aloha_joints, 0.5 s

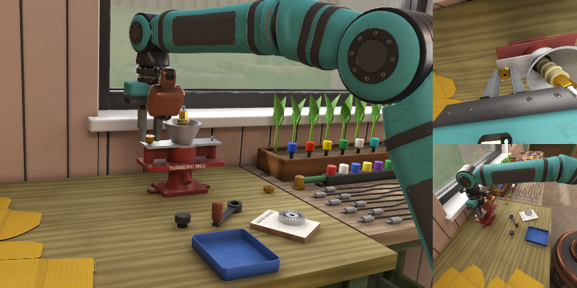R joints -23 25 69 0 85 -168, 842 327 136, 0 0 -100, 18 -98 0, 23. Camera -184 552 372, 91 -34 -23, -34 -94 7
[-0.396, 0.436, 1.208, 0.000, 1.492, -2.927, 0.21]

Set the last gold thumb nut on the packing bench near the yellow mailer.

[-0.397, 0.437, 1.202, -0.001, 1.497, -2.875, 0.32]
